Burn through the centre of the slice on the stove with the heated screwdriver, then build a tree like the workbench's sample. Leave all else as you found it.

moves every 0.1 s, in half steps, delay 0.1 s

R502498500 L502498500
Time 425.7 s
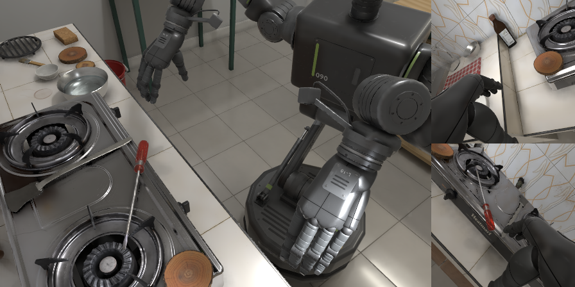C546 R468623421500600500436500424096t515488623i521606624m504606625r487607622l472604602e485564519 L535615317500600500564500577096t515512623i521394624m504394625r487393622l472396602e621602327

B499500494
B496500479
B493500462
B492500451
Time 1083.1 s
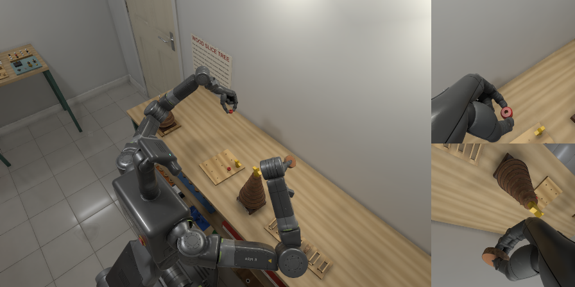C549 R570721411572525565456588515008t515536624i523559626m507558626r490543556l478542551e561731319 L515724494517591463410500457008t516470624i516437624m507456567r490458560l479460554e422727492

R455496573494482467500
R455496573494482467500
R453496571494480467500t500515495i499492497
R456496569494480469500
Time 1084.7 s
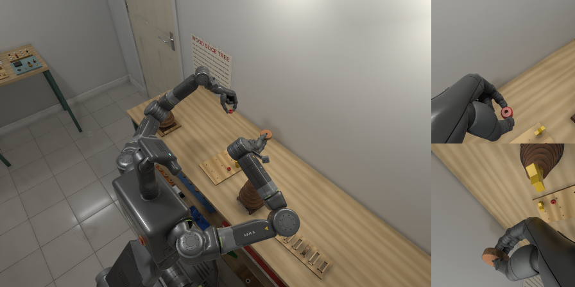C549 R551720443556500583500600500008t515535624i524558625m507558626r490543556l478542551e558726348 L515724494517591463410500457008t516470624i516437624m507456567r490459561l479460554e422727492

hold
R498498498
hold
B500502500
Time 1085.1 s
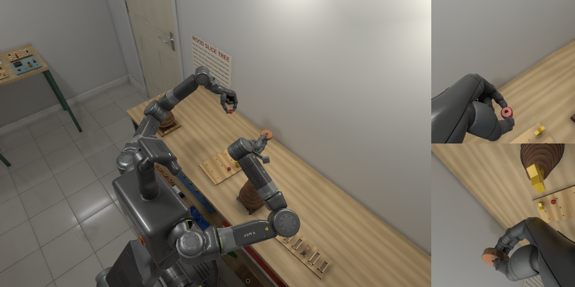C549 R551720443556500583500600500008t515535624i524558625m507558626r490543556l478542551e558726348 L515724494517591463410500457008t516470624i516437624m507456567r490459561l479460554e422727492

B498506500
B496513500
B494520500
B493527500
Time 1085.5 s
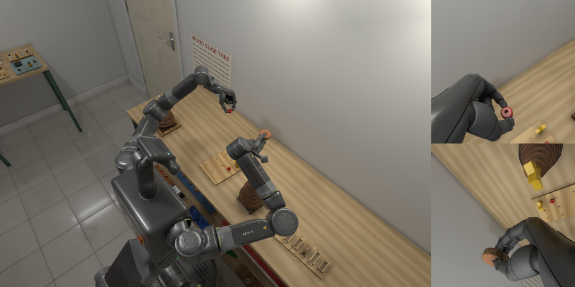C549 R549720445556500583500600500008t515535624i524558625m507558626r490543556l478542551e556726349 L513724495517591463409500457008t516470624i516437624m507456567r490459561l479460554e420727493

B491534500
Rt502516495 B489540500
B487546500
B486550501
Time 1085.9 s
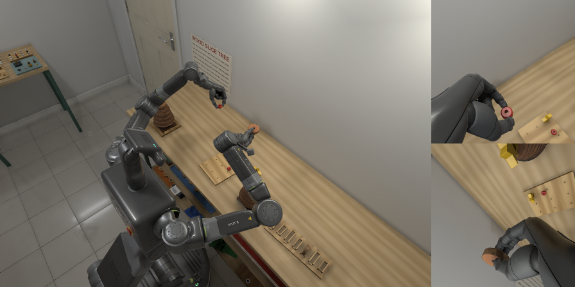C549 R533720455556500583500600500008t515535625i524558625m507558626r490543556l478542551e540726360 L497724506517591463410500457008t516470624i516437624m507456567r490459561l479460554e404727504

B485554501
B483559500
B482563500
L496498500 B482565500
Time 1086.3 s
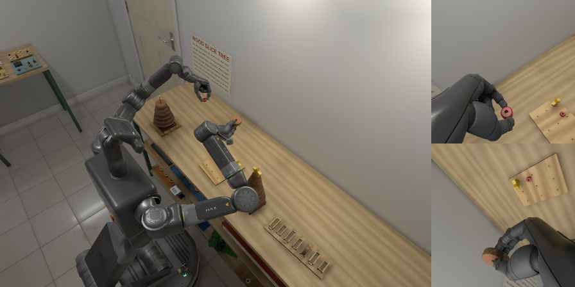C549 R515720467556500583500600500008t515535625i524559625m507558626r490543556l478542551e525726370 L479724518517591463410500457008t516470624i516437624m507456567r490459561l479460554e389727514

B482565501
B481567500
B481568500
B481568500
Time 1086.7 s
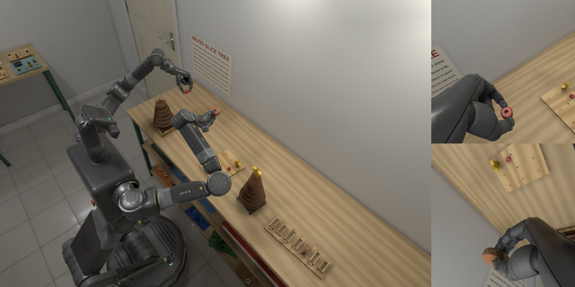C549 R490720484556500583500600500008t515535625i524559625m507558626r490543556l478542551e500726387 L454724535517591463410500457008t516470624i516437624m507456567r490459561l479460554e364727530

B482566501
B482565500
B483561500
B484558500
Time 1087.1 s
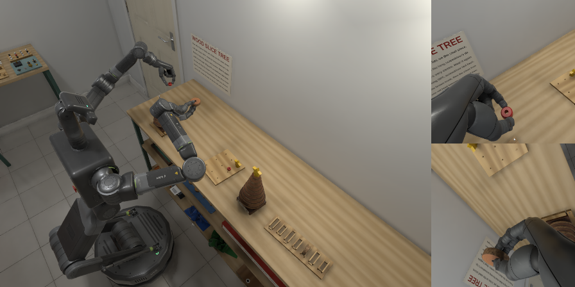C549 R465720501556500583500600499008t515535625i524559625m507558626r490543556l478542551e476726403 L429724552518591463410500457008t516470624i516437624m507456567r490459561l479460554e340727547

B485554501
B486550500
B487545500
B489540500
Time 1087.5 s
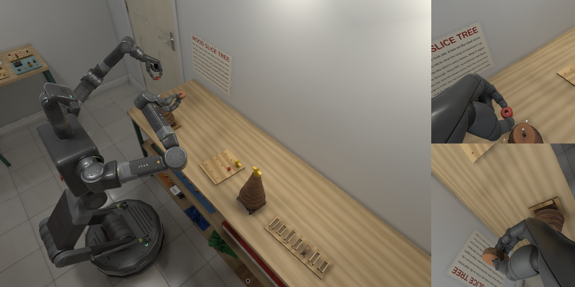C549 R444720515556500583500600499008t515535625i524559625m507558626r490543556l478542551e452726419 L408724566518591463410500457008t516470624i516437624m507456567r490459561l479460554e316727563

B490534501
B492527500
B494520500
B497513500
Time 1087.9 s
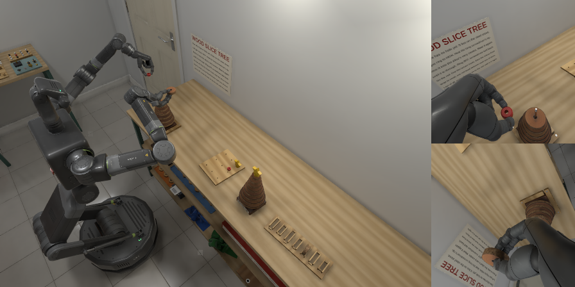C549 R434720522556500583500600499008t515535625i524559625m507558626r490543556l478542551e443726425 L398724573518591463410500457008t516470624i516437624m507456567r490459561l479460554e307727569

B499507500
hold
hold
hold
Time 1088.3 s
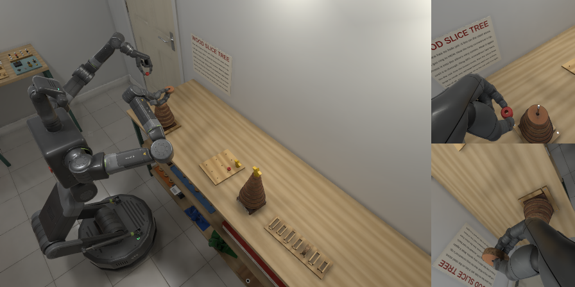C549 R433720523556500583500600500008t515535625i524559625m507558626r490543556l478542551e440726428 L397724574517591463410500457008t516470624i516437624m507456567r490459561l479460554e304727571

hold
hold
hold
hold
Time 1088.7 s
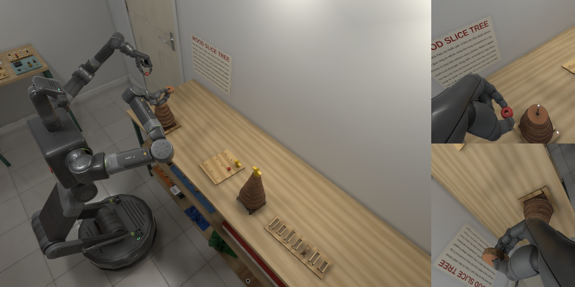C549 R432720523556500583500600500008t515535625i524559625m507558626r490543556l478542551e440726428 L396724574518591463410500457008t516470624i516437624m507456567r490459561l479460554e303727571

hold
L510510487
L521526476
L532540468
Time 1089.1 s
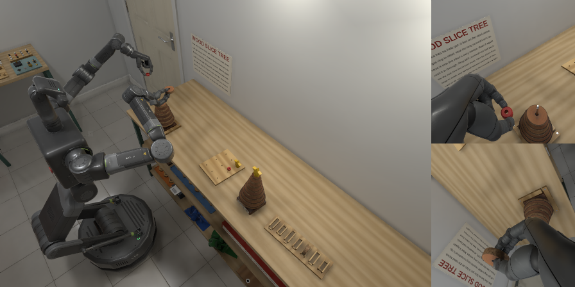C549 R432720523556500583500600500008t515535625i524559625m507558626r490543556l478542551e440726428 L397726573517591463410500457008t516470624i516437624m507456567r490459561l479460554e304727571

L537546462498500502500
L539550460
L539550460
L532542466
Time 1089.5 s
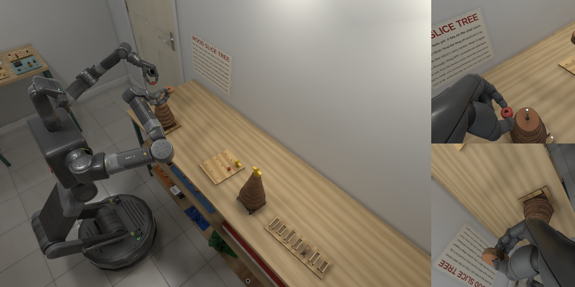C549 R432720523556500583500600500008t515535625i524559625m507558626r490543556l478542551e440726428 L405736566516591462410498457008t516470624i516437624m507456567r490459561l479460554e307732571

L526532471
L514516484
L503504494498500500500
L498498498
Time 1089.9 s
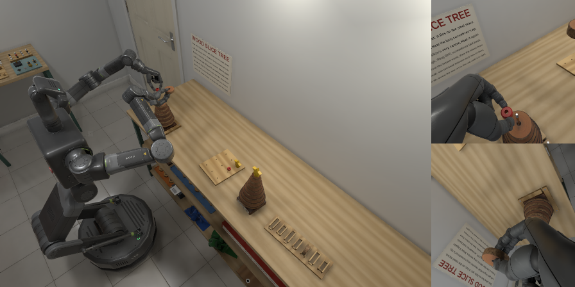C549 R432720523556500583500600500008t515535625i524559625m507558626r490543556l478542551e440726428 L410742561517591462410498457008t516470624i516437624m507456567r490459561l479460554e311736570

hold
L500498498
L503500492
L506504485502500502500
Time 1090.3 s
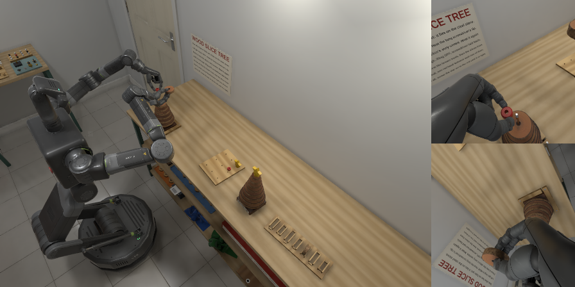C549 R432720523556500583500600500008t515535625i524559625m507558626r490543556l478542551e440726428 L410742561517591461410498457008t516470624i516437624m507456567r490459561l479460554e311736570

L508508481
L508508481
L504508486
L501508492
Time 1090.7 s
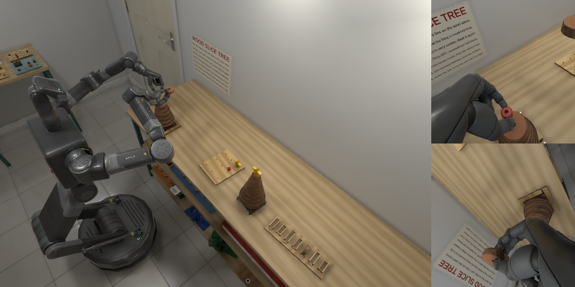C549 R432720523556500583500600500008t515535625i524559625m507558626r490543556l478542551e440726428 L412744558516591462410497457008t516470624i516437624m507456567r490459561l479460554e312737569

L500510496
L498510498
L498512498
L498516498
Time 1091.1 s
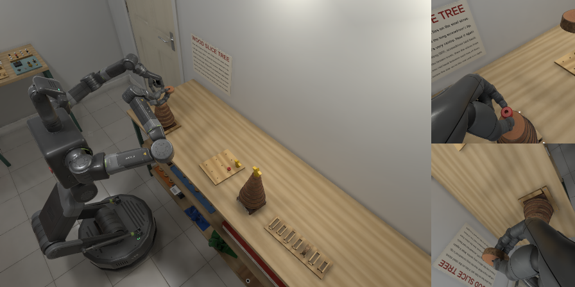C549 R432720523556500583500600500008t515535625i524559625m507558626r490543556l478542551e440726428 L412747557516591462410497457008t516470624i516437624m507456567r490459561l479460554e312738569

L498524498t499497499i500503500
L498532498
L498544498e490516501
L500552498
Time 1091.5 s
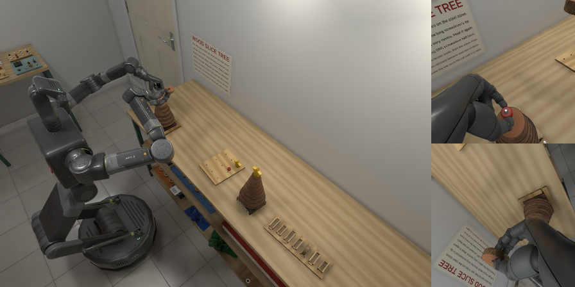C549 R432720523556500583500600500008t515535625i524559625m507558626r490543556l478542551e440726428 L412753557516591462410497457008t515469624i515437625m507456567r490459561l479460554e311741569

L500542498
L498526498
L498516498t500499500i500501500
L498510498t500501500i500499500
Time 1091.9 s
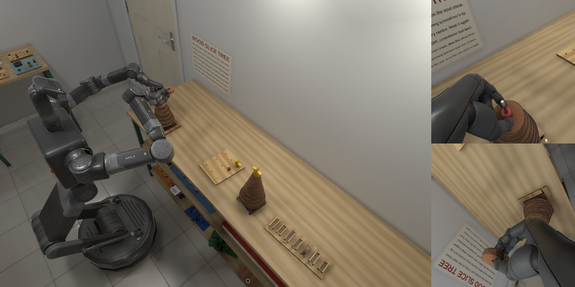C549 R432720523556500583500600500008t515535625i524559625m507558626r490543556l478542551e440726428 L412761557516591462410497457008t515469624i515437625m507456567r490459561l479460554e308745569

Lt500502500i500499500
R496500500 L498498500t500502500i500498500
R484508514 L496486504t500503500i500497500
R472520533 L489472511t500506500i500494500m500500502r500500502l500500501
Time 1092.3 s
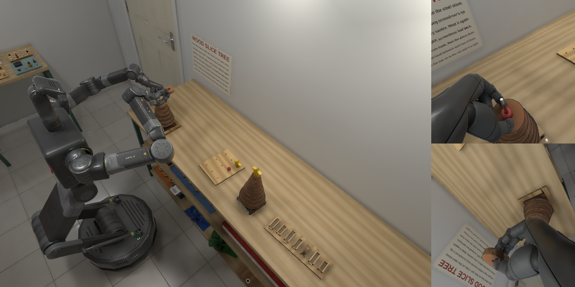C549 R432720524556500583500600500008t515535625i524559625m507558626r490543556l478542551e440726428 L412762557516591462410497457011t515471624i515435625m507456567r490459561l479460554e308746569

R458532547 L474458517500502500500l500501502
R449540556498500500500 L459452523502506500500t500504500r500501504l500502503
R446542562 L440446527502510500500m499501505
R446542562 L426446530500512498500r500500502l500500502
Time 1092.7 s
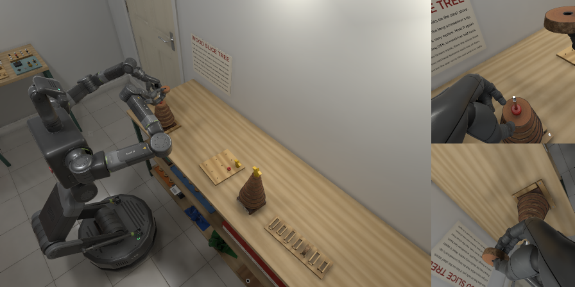C549 R422729536556501583500600499008t515535625i524559625m507558626r490543556l478542551e435728442 L404753563514591462408498460019t515477624i515429625m507456570r490460564l479462557e303742571

R447542560 L418446531500514498500m500500502r500500502
R449540558500500502500 L414448530502514498500m500500501l500500501
R456536551 L416446528502514498500m500500501l500500501
R465528538 L420450527500514500500
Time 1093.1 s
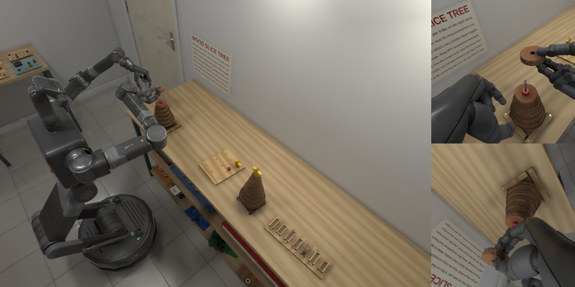C549 R411738550556502583500600498008t515535625i524559625m507558626r490543556l478542551e427731455 L386742570512591461405500470019t515477624i515429625m506457573r490460566l478461559e290738572

R482514518500500500500 L433456522500512500500
L448466516500510500500e468482500
Rt503516495i499492497 L471478507
R500496496
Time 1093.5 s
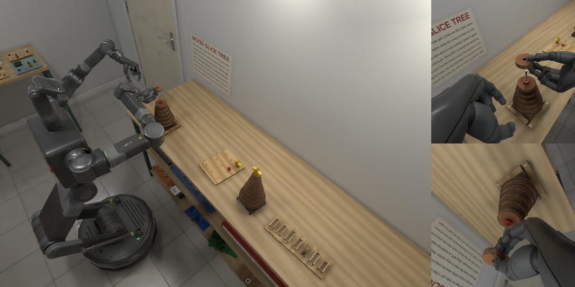C549 R409740552557502582500600498008t515535625i524559625m507558626r490543556l478542551e425732457 L375735574510591461403500476019t515477624i515429625m506457574r490460566l478461559e285736573

hold
hold
L498498498
hold
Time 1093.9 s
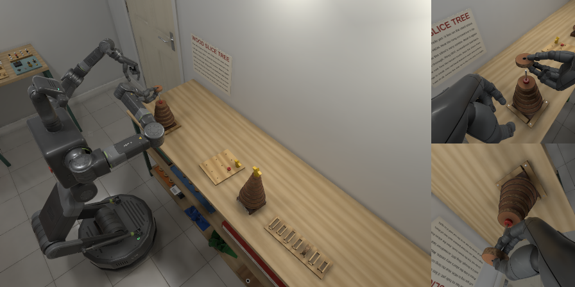C549 R409740552556502583499600498008t516535625i524559625m507558626r490543556l478542551e425732457 L374735574510591460403500476019t515477624i515429625m506457574r490460566l478461559e284735573

R498496496
hold
hold
hold
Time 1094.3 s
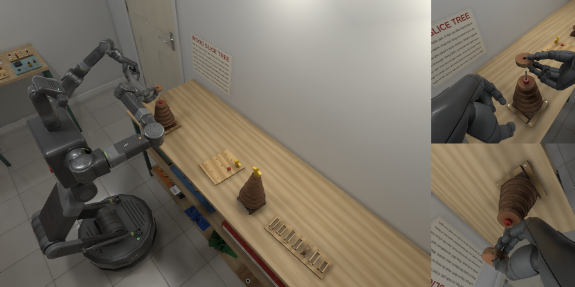C549 R409740552556502583500600498008t516535625i524559625m507558626r490543556l478542551e425732457 L374735574510591460403500476019t515477624i515429625m506457574r490460566l478461559e284735573

R501508494
R501520492
R503528492
R500530496
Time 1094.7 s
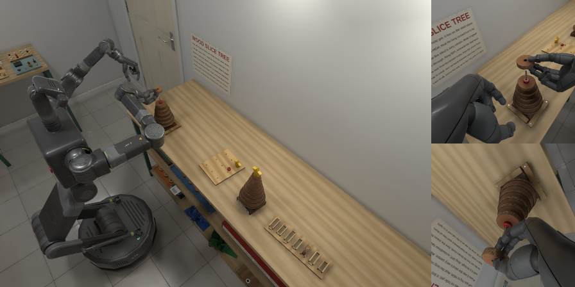C549 R409744552556502583500600498008t516535625i524559625m507558626r490543556l478542551e425734456 L374735574510591460403500476019t515477624i515429625m506457574r490460566l478461559e284735573

R500526496
R498520498
R500518496
R500520496 L500496496
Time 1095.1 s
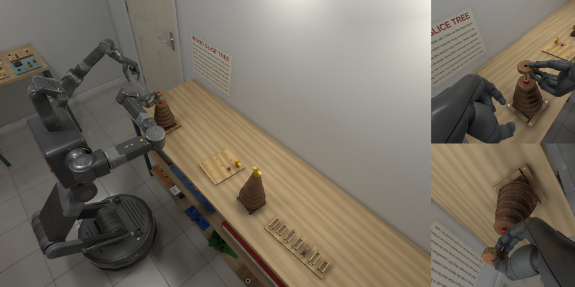C549 R409748552556502583500600498008t516535625i524559625m507558626r490543556l478542551e426736456 L374735574510591460403500476019t515477624i515429625m506457574r490460566l478461559e284735573

R500524496 L509492495502496500500
R500530498 L515488494502490500500
R500528498 L521484492500486500500
R500522496 L525482491500482500500
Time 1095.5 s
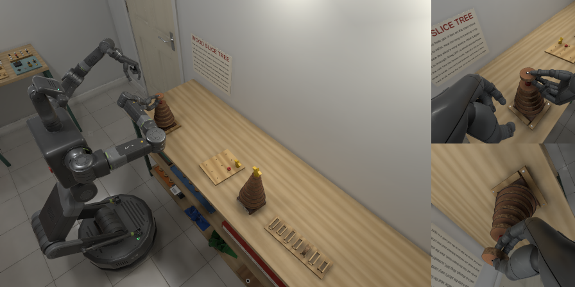C549 R409754552556502583500600498008t516535625i524559625m507558626r490543556l478542551e426740455 L376734574511592461404500472019t515477624i515429625m506457574r490460566l478461559e285734573

R498514496 L529480489500480498500
R498510496t501512496i498494498m499494498 L531478490500480498500
Rt500504499i499498499m500498499 L531478490500480500500
R500498498t500499500i500501500m500501500 L529478491500480500500
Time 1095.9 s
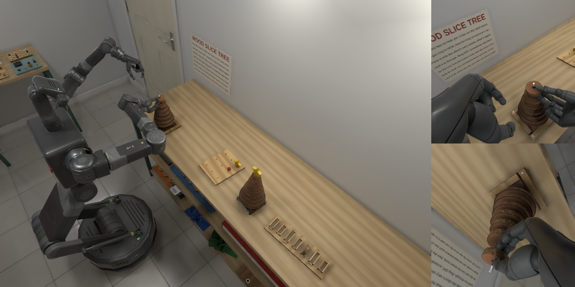C549 R409758552556502583500600498009t516535625i523559625m507558626r490543556l478542551e426742455 L384729572518591463410500457019t515477624i515429625m506457574r490460566l478461559e290732573

R500496496t500499500i501501500m500501500 L529480491502480500500
R497496494t500498500i501502500m500502500 L527482491502480500500
R495500491t500498500i500502500m500503500 L523482491500484500500
R493504489t500496500i500504500m500505500 L517486492500488498500
